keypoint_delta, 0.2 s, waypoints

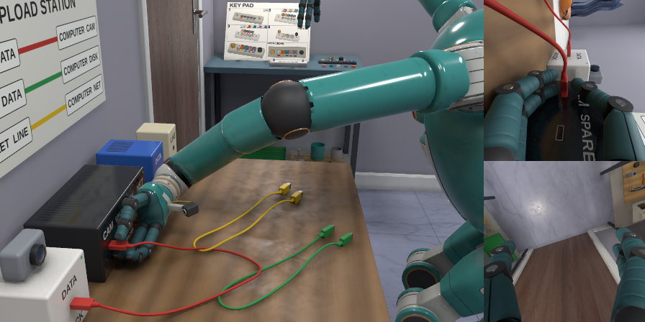R 211 175 1569, 0 100 0, -39 0 -92, 126, tips 0 -75 146, 12 74 147, -12 74 147. L -186 423 688, -25 9 -96, -8 -99 -7, 17, tips 0 18 145, 12 -17 146, -12 -16 146. Base. Camera 474, 0 38 93, 100 -1 0

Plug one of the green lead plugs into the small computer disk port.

R500500500 L505497510500496500500504500t500500500i500500500m500498500 B500500500
